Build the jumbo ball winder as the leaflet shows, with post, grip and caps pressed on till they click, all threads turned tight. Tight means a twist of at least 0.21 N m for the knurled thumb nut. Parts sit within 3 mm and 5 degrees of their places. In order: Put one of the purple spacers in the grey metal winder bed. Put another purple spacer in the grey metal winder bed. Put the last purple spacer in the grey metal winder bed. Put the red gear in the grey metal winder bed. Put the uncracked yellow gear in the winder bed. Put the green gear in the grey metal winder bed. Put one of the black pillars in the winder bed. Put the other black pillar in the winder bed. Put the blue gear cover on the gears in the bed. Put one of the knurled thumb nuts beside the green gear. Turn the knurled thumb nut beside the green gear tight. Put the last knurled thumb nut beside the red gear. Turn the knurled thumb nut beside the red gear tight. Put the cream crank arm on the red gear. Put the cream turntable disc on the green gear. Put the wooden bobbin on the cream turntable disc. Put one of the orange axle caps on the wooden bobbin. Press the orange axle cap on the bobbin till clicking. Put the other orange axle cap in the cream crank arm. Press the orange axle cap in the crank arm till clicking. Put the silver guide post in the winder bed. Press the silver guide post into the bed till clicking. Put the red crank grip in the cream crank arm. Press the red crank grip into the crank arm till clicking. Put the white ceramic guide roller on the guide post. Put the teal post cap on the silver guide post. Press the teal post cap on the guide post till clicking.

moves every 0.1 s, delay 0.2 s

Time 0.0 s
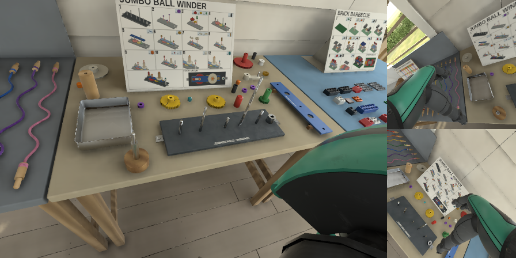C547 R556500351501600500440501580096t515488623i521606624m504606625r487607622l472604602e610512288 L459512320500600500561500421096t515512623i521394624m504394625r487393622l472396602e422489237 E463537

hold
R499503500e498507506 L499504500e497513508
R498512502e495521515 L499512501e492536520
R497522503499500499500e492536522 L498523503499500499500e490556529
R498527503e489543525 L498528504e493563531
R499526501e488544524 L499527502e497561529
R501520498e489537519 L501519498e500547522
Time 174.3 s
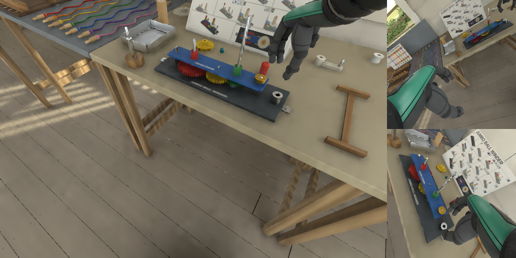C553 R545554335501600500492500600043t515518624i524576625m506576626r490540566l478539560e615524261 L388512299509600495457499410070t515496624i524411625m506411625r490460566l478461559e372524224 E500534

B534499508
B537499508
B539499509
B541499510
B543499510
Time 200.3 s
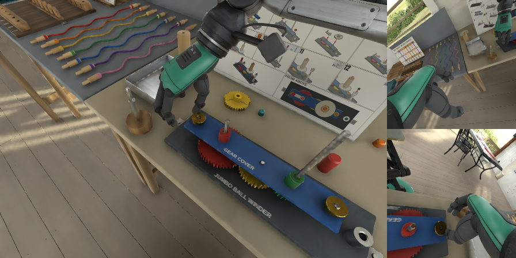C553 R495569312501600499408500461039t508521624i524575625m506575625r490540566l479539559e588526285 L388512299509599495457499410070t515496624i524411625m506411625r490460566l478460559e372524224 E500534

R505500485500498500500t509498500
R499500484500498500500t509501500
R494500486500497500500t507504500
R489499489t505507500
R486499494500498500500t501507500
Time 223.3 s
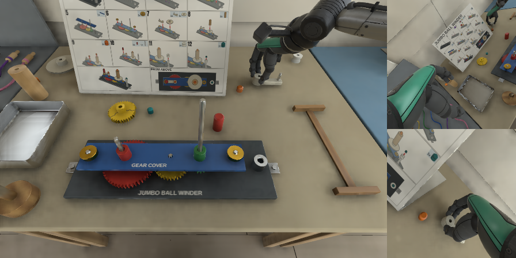C553 R545580362500600500477500597019t515529624i525563625m506563625r490541557l479540552e606523273 L388512299508600495457499410070t515496624i524411625m506411625r490460566l478460559e371524224 E500534

R470476474500490500500e501487497
R463482468500488500500
R461486466499488500500
R460488465499488500500
R460489465500488500500
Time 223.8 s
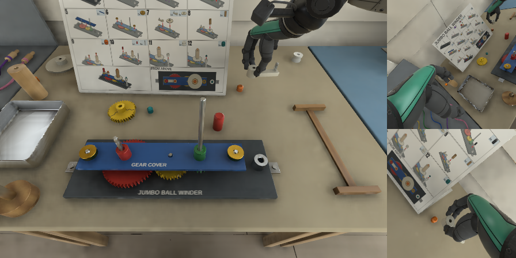C553 R535568352500600500464500593019t515529624i525563625m506563625r490542556l478542551e606518271 L388512299509599495457499410070t515496624i524411625m506411625r490460566l478460559e371524224 E500534

R459489465500488500500e494491504
R460489465500489500500e491490506
R460489465499489500500e488490508
R460489465499488501500e486491509
R460488465500488501500
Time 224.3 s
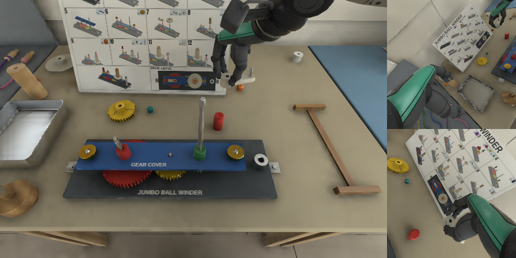C553 R515562334501600500446500584019t515529624i525563625m506563625r490542556l478542551e603514273 L388512299508600495457499410070t515496624i524411625m506411625r490460566l478460559e371524224 E500534

R460489465500488500500
R460489465500489500500
R460489465499488500500
R460489465500488501500e477488511
R461489465500488501500
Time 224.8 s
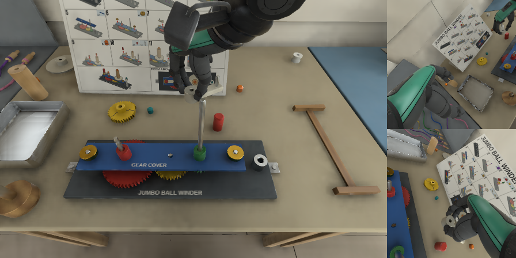C553 R495557317501600501430500572019t515529624i525563625m506563625r490542556l478542551e595510278 L388512299508600495457499410070t515496624i524411625m506411625r490460566l478460559e371524224 E500534

R461489466500489500500
R462490467500489500500
R466492471500490500500
R472496475499492501500
R481500483500495501500
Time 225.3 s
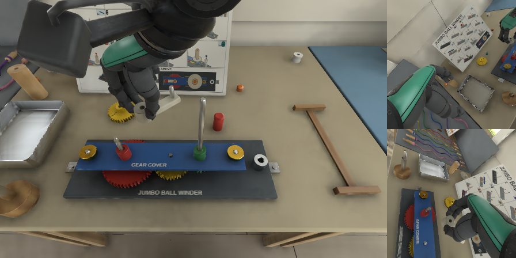C553 R476552299501600501417500556019t515529624i525563625m506563625r490542556l478542551e582505284 L388512299508600495457499410070t515496624i524411625m506411625r490460566l478460559e371524224 E500534

R489505489e489497502
R495504495t503516496i498490497r500501500
R498502498
hold
hold
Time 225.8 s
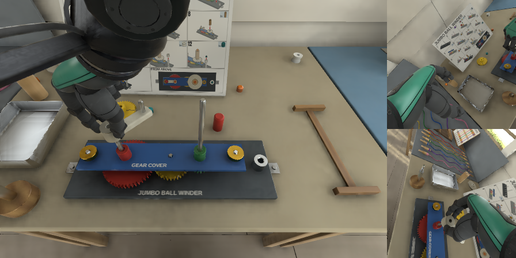C553 R467553291500600501413500550019t516529624i525563625m506563625r490542556l478542551e574503286 L388512299508600495457499410070t515496624i524411625m506411625r490460566l478460559e371524224 E500534

hold
hold
R500501500500500499500
R500503501501500499500
R500504501501500499500
R500504501
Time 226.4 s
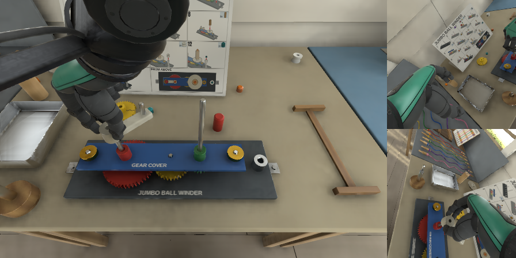C553 R467553291500600501413500550019t517528624i524563625m506562625r490543556l478542551e574504286 L388512299508600495457499410070t515496624i524411625m506411625r490460566l478460559e371524224 E500534

R500504500t500517495
R500503500
R500503500
R500504500
hold
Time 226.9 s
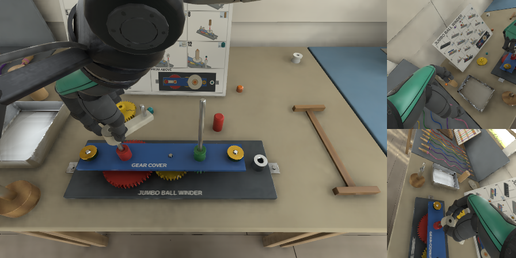C553 R467555292501600501413500550019t516528624i524563625m506562625r490543556l478542551e573504287 L388512299508600495457499410070t515496624i524411625m506411625r490460566l478460559e371524224 E500534

hold
hold
R500505500
R500511500501500499500
R500515499
